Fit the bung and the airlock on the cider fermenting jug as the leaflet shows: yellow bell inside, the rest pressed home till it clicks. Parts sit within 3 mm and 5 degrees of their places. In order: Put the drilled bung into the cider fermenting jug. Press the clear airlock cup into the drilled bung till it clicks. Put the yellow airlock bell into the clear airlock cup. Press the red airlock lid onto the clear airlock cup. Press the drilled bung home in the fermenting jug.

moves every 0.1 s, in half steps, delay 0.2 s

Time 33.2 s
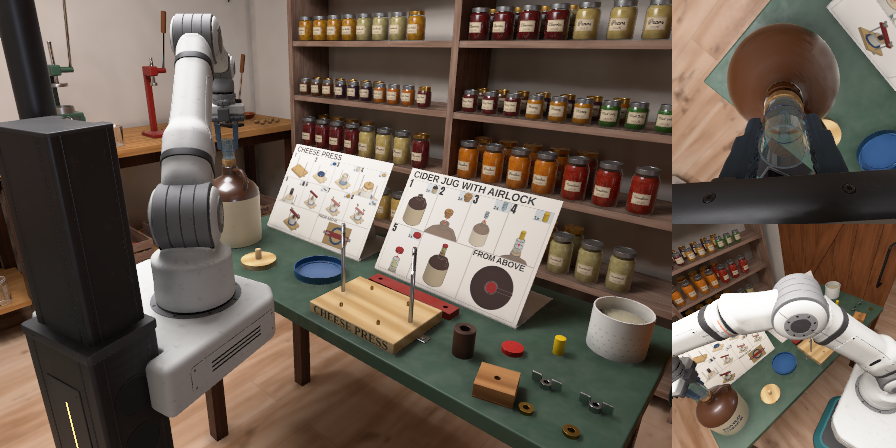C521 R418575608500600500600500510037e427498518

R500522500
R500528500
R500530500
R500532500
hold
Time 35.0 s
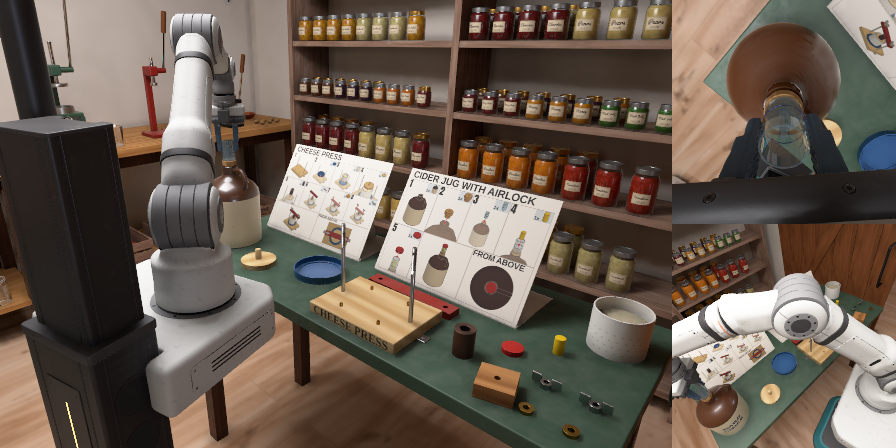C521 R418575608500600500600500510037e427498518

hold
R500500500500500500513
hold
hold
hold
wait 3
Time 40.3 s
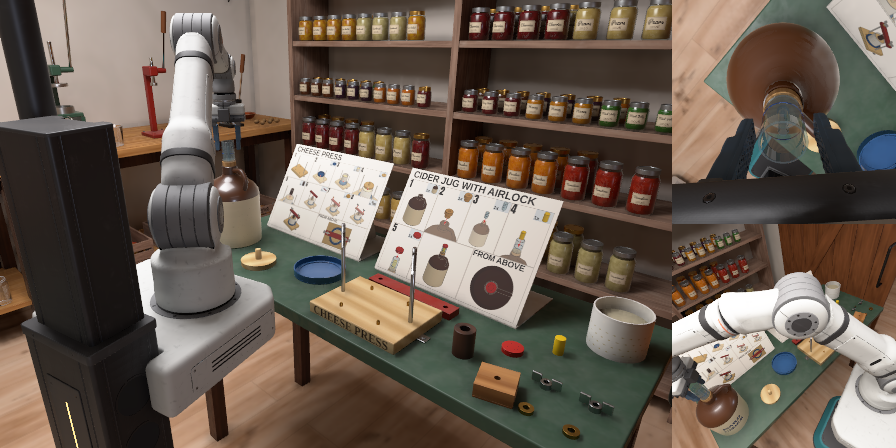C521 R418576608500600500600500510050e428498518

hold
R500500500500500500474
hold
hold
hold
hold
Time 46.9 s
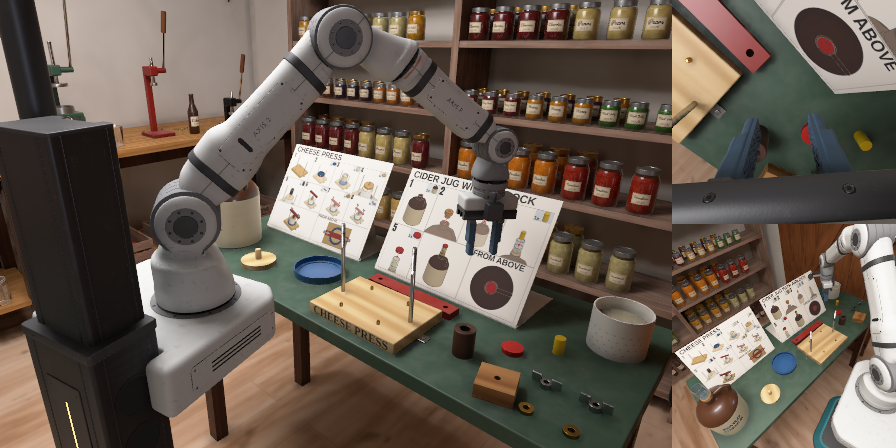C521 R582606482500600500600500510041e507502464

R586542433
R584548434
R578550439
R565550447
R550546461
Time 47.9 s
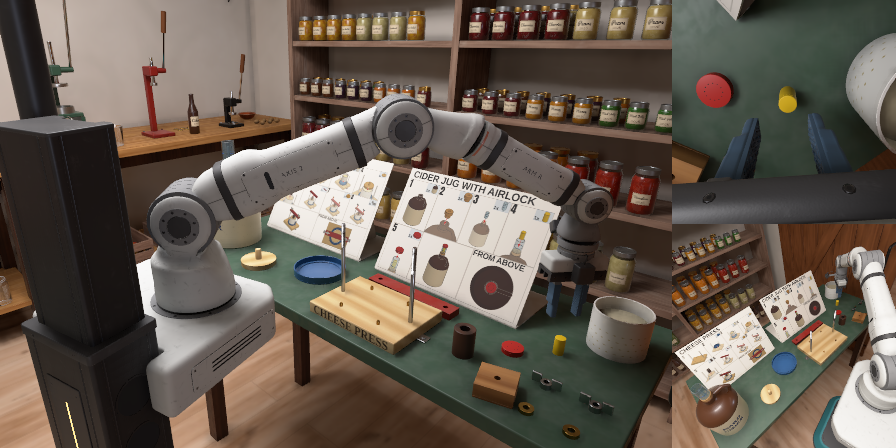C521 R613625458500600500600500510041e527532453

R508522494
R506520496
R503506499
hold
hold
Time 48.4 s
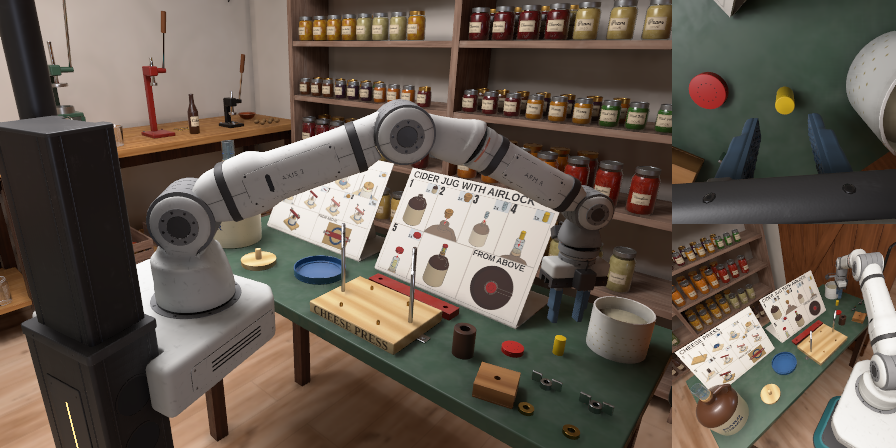C521 R614628457500600500600500510041e528535453

R500516500
R499532502
R499546502
R501548503
R499540502
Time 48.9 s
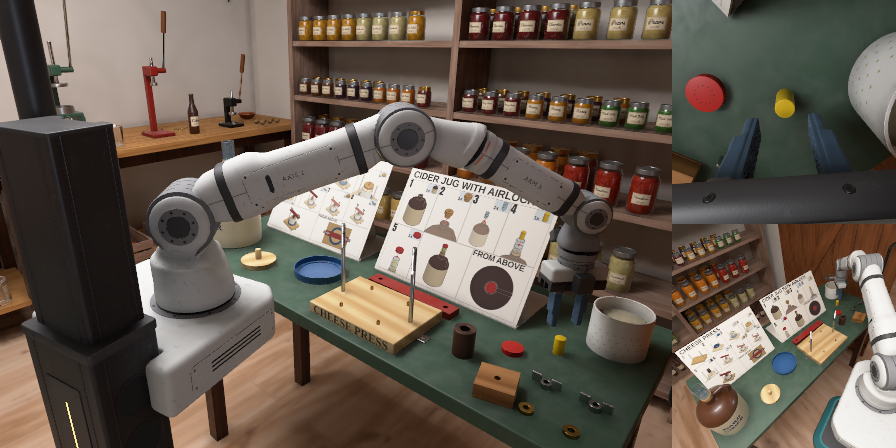C521 R614632457500600500600500510041e529538453

R500528500
R500512500
hold
hold
R500500500500500500472
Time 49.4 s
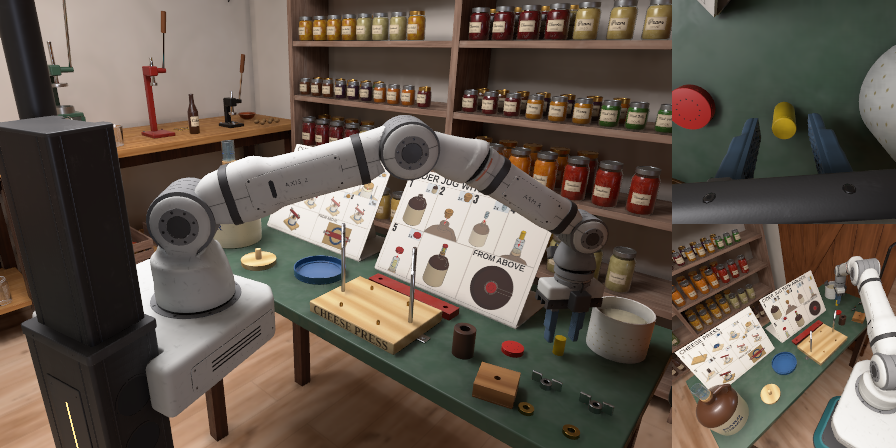C521 R614640458500600500600500510041e531541453

hold
hold
hold
hold
hold
R500500500500500500492
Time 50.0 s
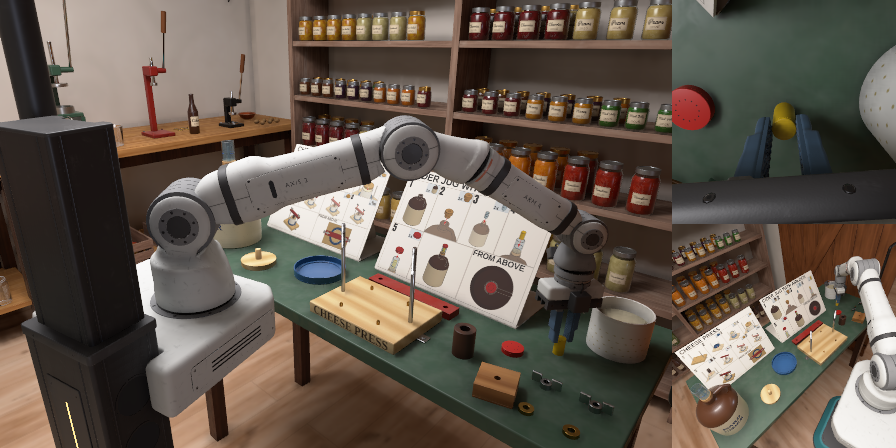C521 R614640458500600500600500510020e531542453

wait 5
R498482499
R495464503
R483440513
R468428528
R449422540
R434426548
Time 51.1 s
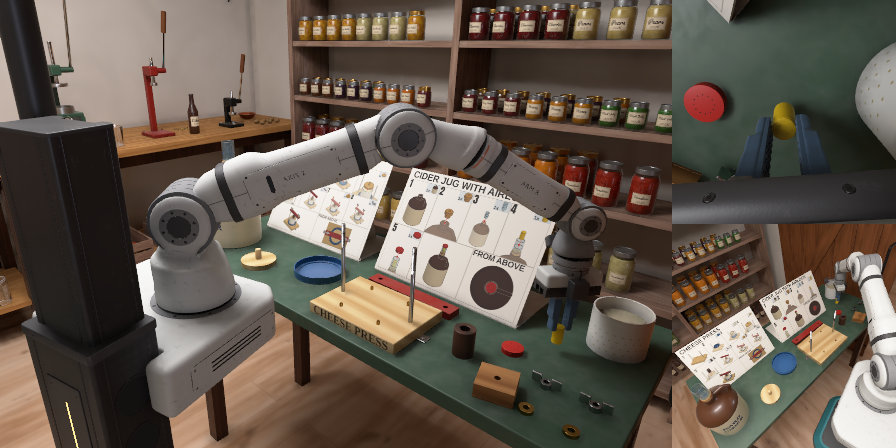C521 R611630460501600500600500510020e527532455

R425434556
R422440561
R421446563
R419448564
R419452564
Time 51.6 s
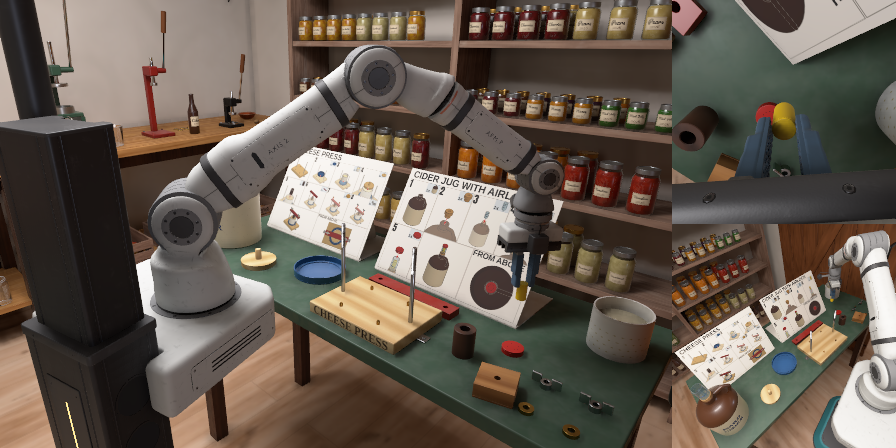C521 R593613475501600500600499510020e513509461

R416454566
R416456566
R416458566
R416460566
R416460566
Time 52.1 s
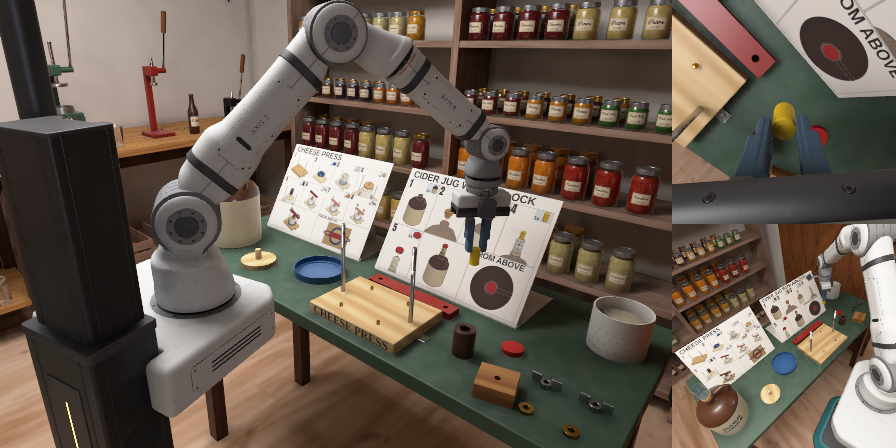C521 R571602491501600500600499510020e496493468

R416462566
R414462567
R414464567
R415464567
R415466567
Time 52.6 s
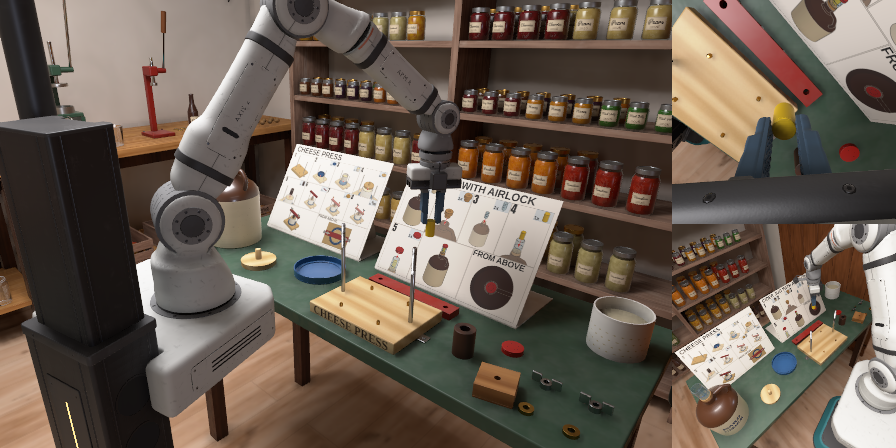C521 R549592508500600500600500510020e479484472

R414466567
R414466567
R414466567
R415468567
R415468569
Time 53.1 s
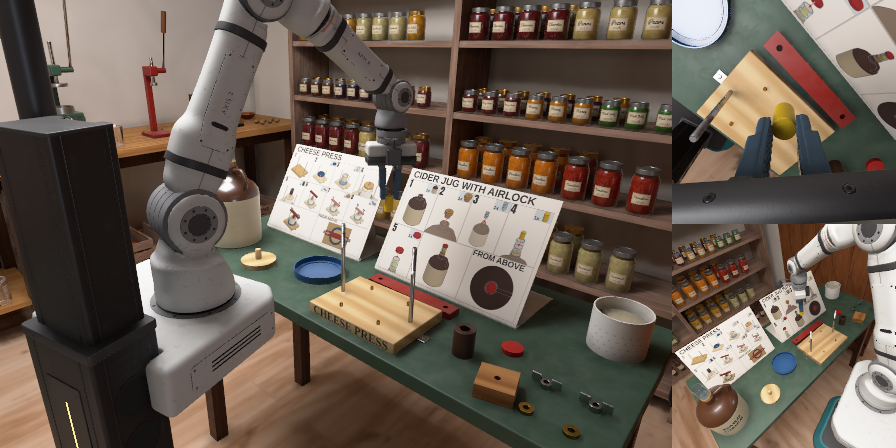C521 R527584525500600500600500510020e465478474

R415468569
R413468569
R414470567
R414470567
R413470569500500500500
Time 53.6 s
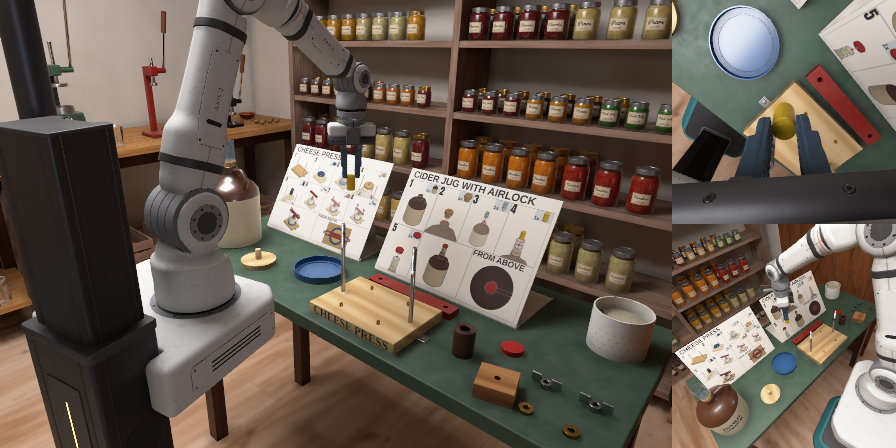C521 R504576542500600500600500510020e455476475

R413470569
R415470569
R414470567
R413472569
R413472569
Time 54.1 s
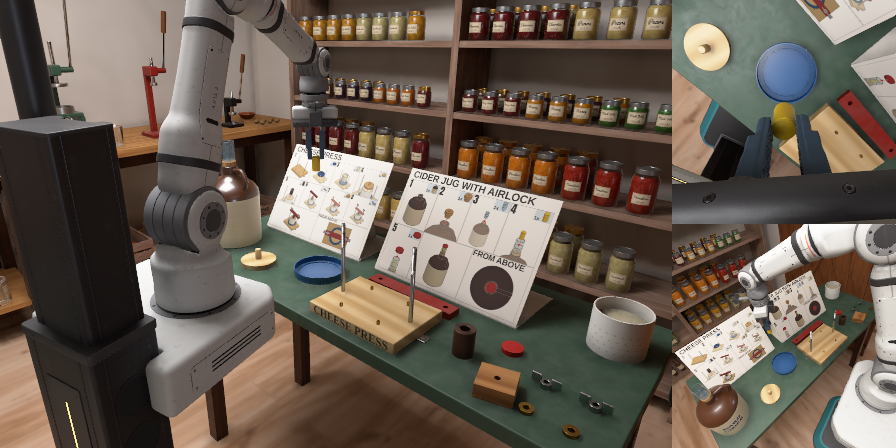C521 R482568559500600499600500510020e448476480

R413472569
R413472569
R413474569
R413474569
R413476569
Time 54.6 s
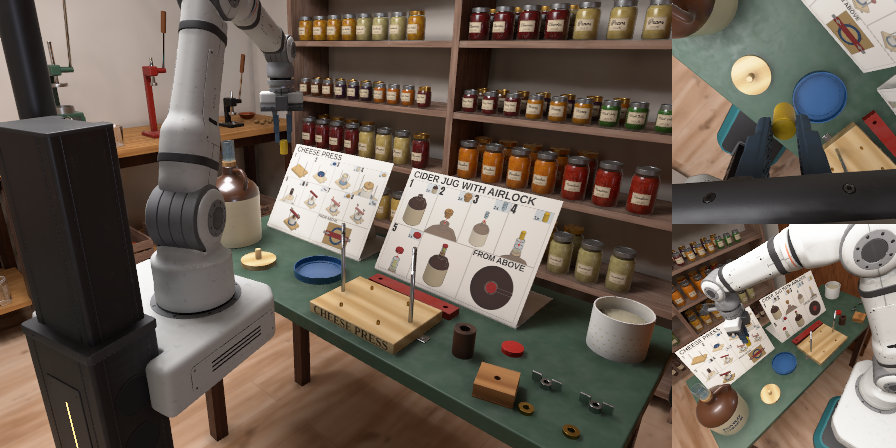C521 R459561576500600499600500510020e442479489

R413476569
R410478570
R410478570
R413482569
R416486566
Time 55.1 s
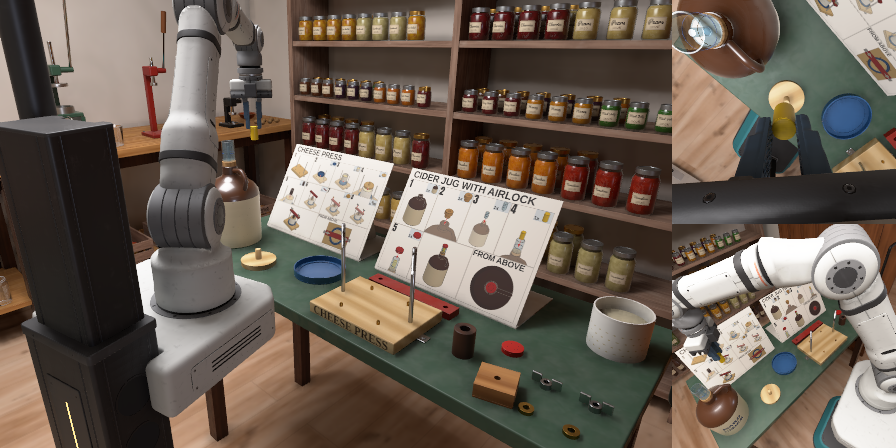C521 R437555594500600499600500510020e436485502

R427494558
R441500546
R466502527
R487500508
hold
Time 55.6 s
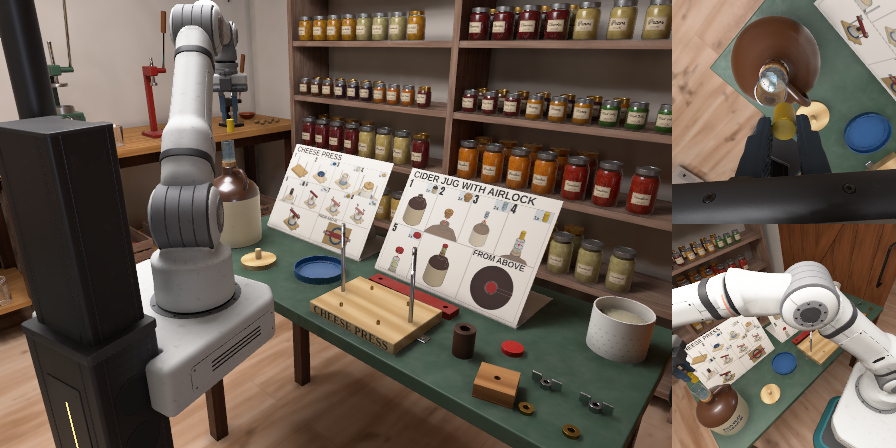C521 R420553607500600499599500510020e429495515

hold
R494506506
R486514510
hold
R495504503
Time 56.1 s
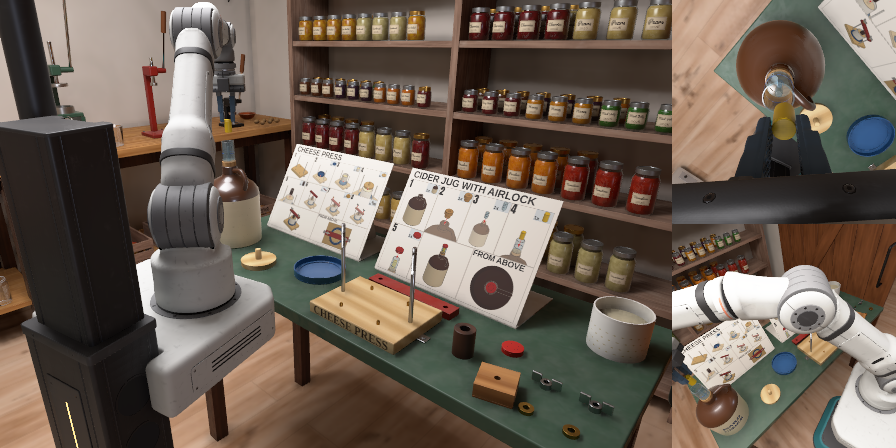C521 R418554608499600500600501510020e428496516

hold
hold
R500512500
R499524497
R499536497501500498500
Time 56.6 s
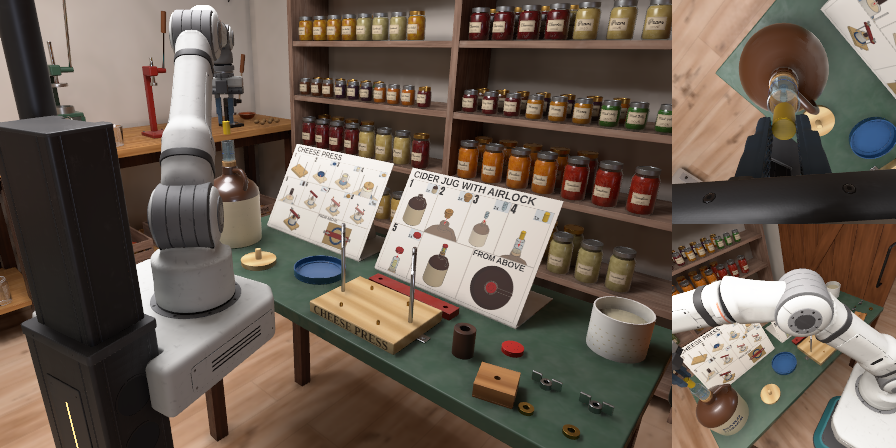C521 R418556608499600500599501510020e428496516

R498540499
R498540499
R500534500
R500526500
R500520500
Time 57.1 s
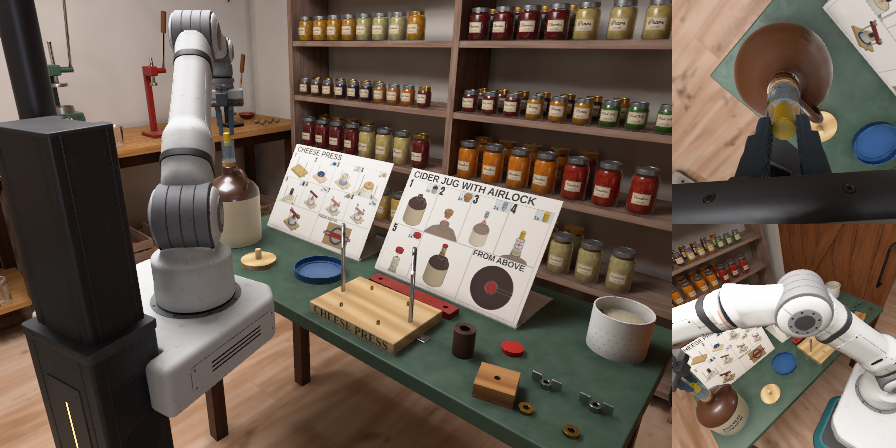C521 R417565608500600500600500510020e428497516

R500510500
hold
hold
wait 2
R500500500500500500513
hold
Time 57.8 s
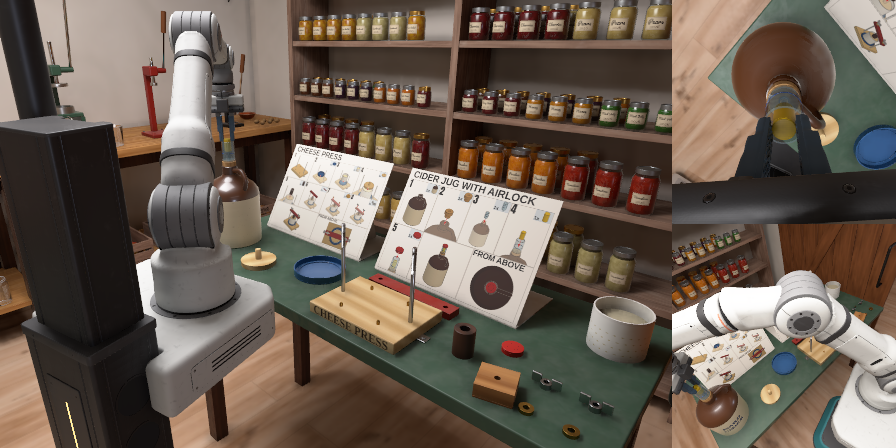C521 R417568608500600500600500510020e428497517

hold
hold
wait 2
R501482498
R506466494500500500531
R526460477
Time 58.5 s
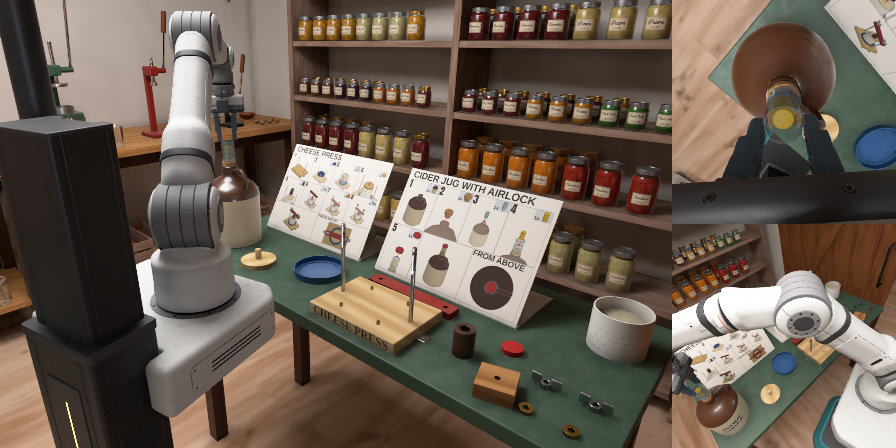C521 R417568608500600500600500510033e428497517

R547470458
R570484440
R581498429
R588508423
R588514423
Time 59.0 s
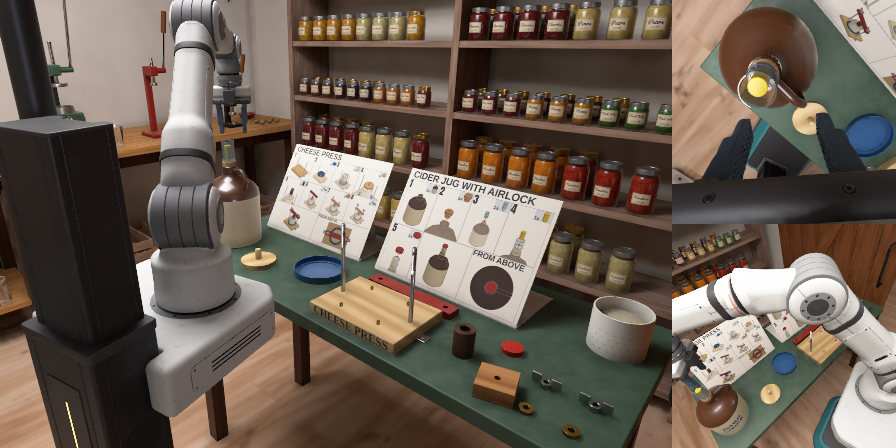C521 R428561599500600500600500510063e433488505

R586518422
R586520422
R586520422
R587522425
R587524425
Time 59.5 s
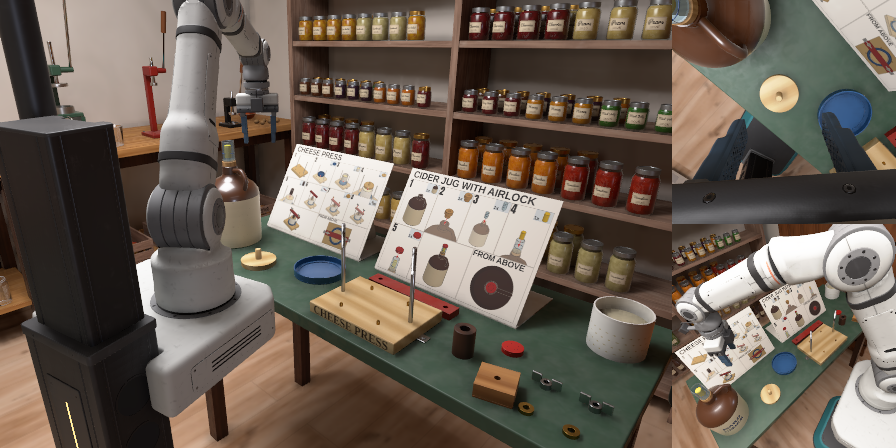C521 R451565579500600500600500510064e441479490

R585526424
R585526424
R585526426
R585526426
R585528424
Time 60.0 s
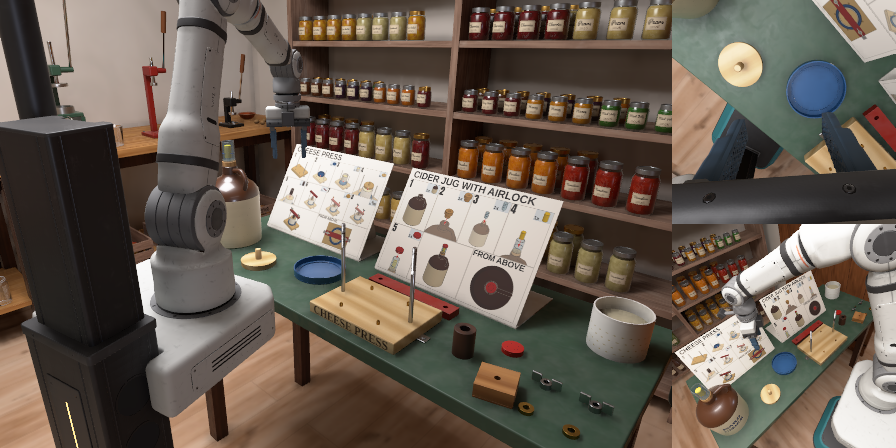C521 R473572560500600500600500510064e446476479

R585528424500500500500
R585530426
R585530426
R585530426498500499500
R585530426
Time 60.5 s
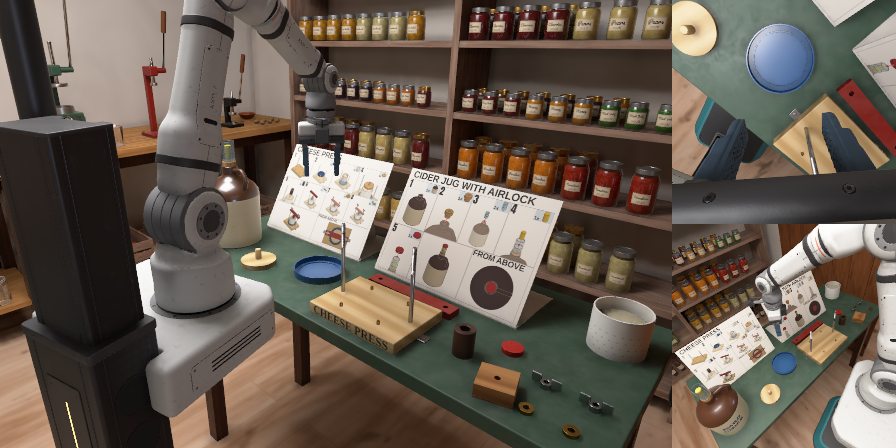C521 R495579542500600501600500510064e452475473

R585532426
R585532426
R586532427
R586534427
R586534427
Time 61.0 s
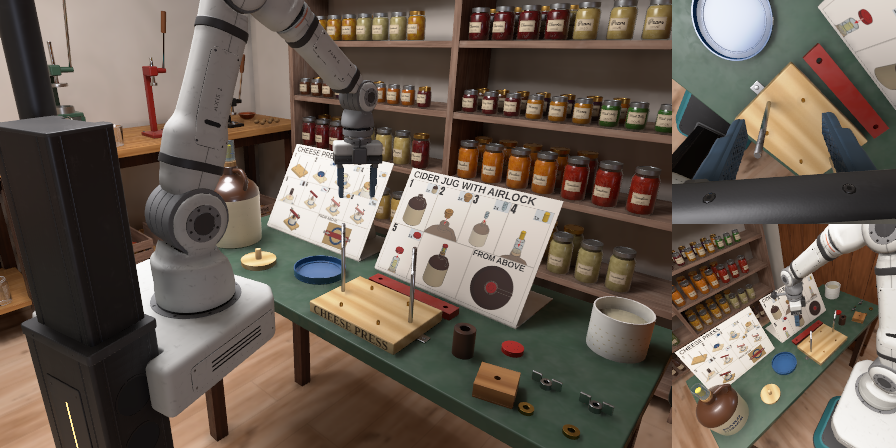C521 R517587523500600500600500510064e461477471

R585534426
R584534428500500500500
R586536429
R586538429
R584538428
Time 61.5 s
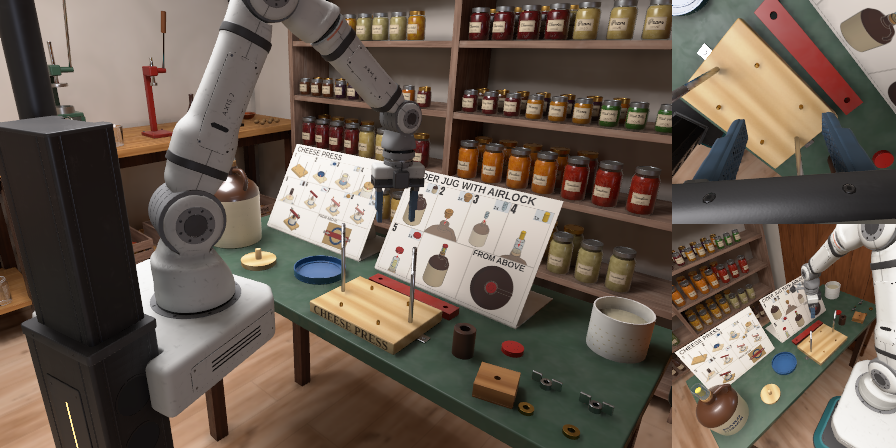C521 R538596504499600501600500510064e476481469

R584538428
R584540428
R584544428
R583546430
R581548431
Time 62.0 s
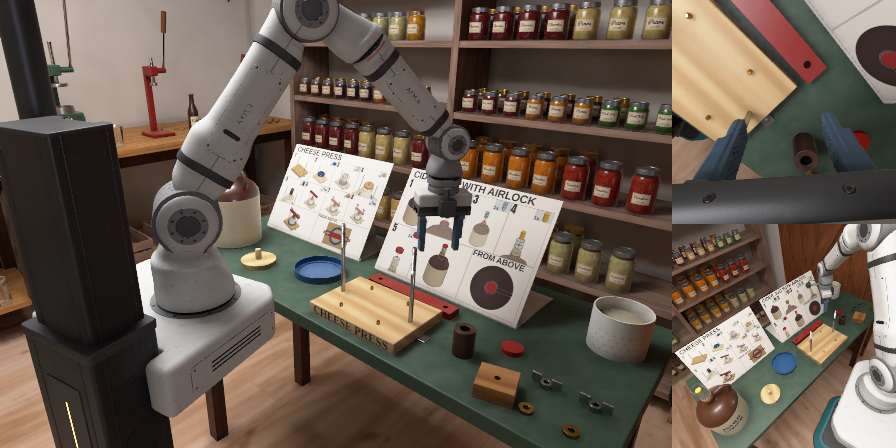C521 R560606486499600500600500510064e493490465

R581550431
R578554433
R575558436
R569562442
R555562453
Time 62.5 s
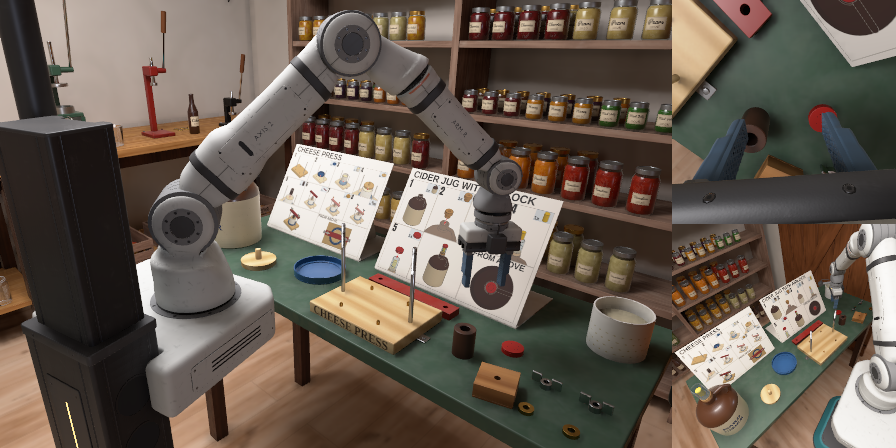C521 R580619468500600500600500510064e510505458

R541558465
R523548480
R511536491
R504520499
R502506501
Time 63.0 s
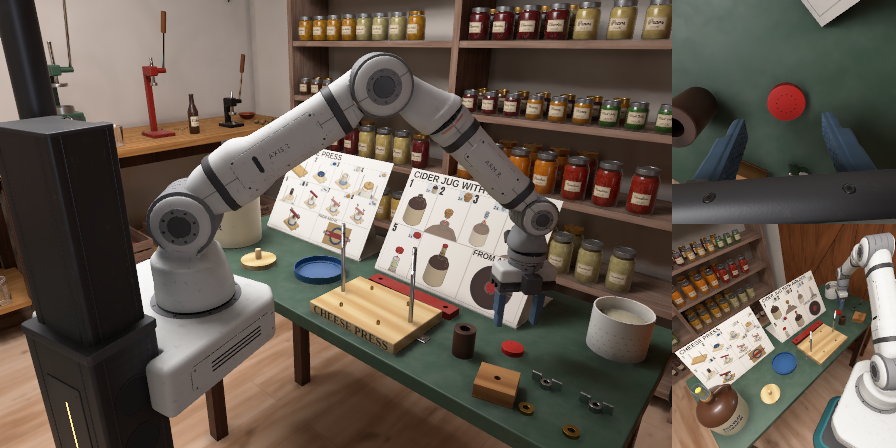C521 R592633459500600500600500510064e520517454

hold
hold
R500516500
R497532501
R497546501
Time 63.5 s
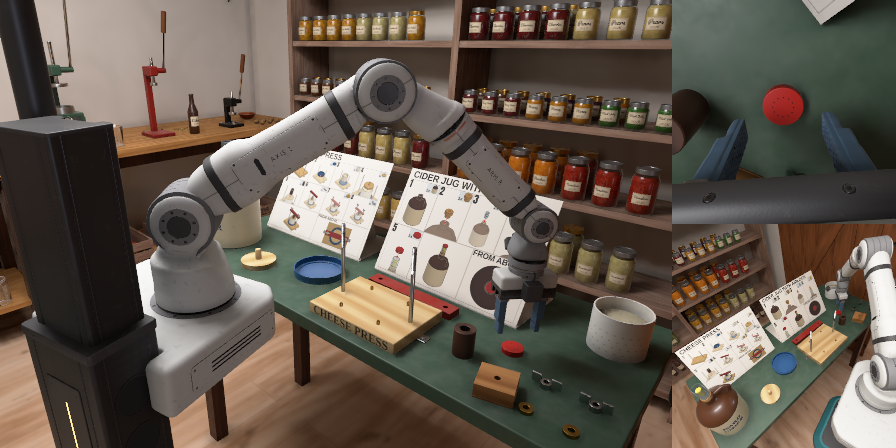C521 R592635459500600500600500510064e520518454

R499546502
R500540500
R500528500
R500514500
hold
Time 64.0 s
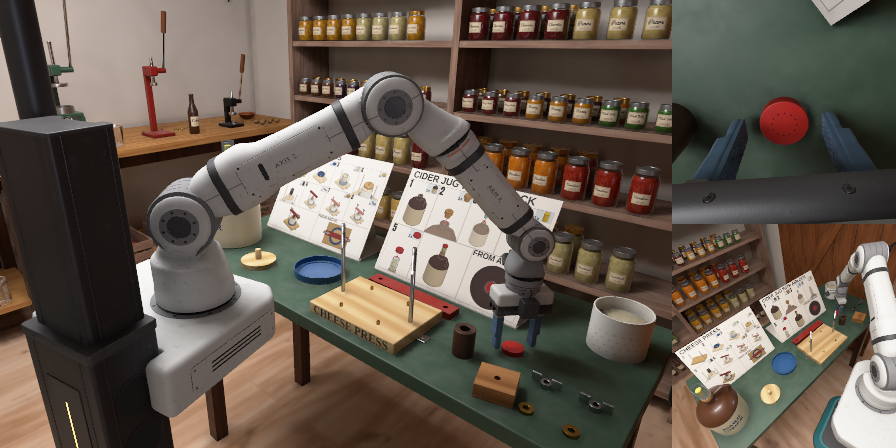C521 R592646459500600500600500510064e524525454

R500500500
R498500499500500500465
hold
hold
hold
hold
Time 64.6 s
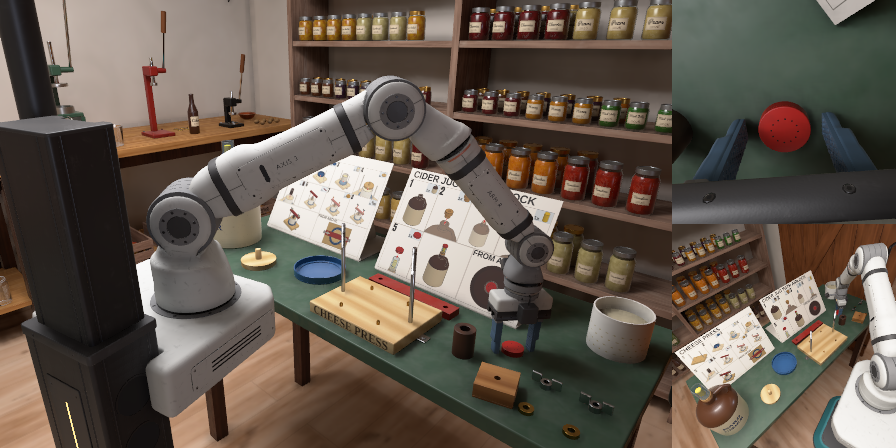C521 R591647459500600500600500510055e524525454

hold
hold
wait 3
R500482500
R497460501
R488434511
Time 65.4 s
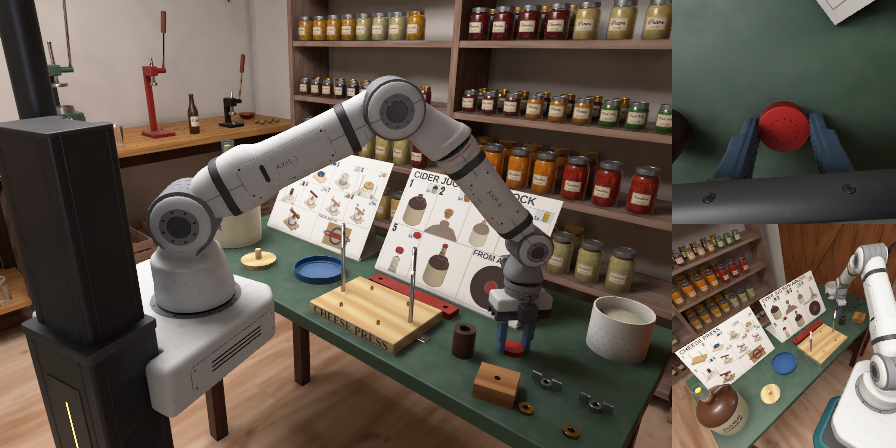C521 R591646459500600500600500510042e523524454

R474420523
R456412538
R442414549
R434422556
R429432563
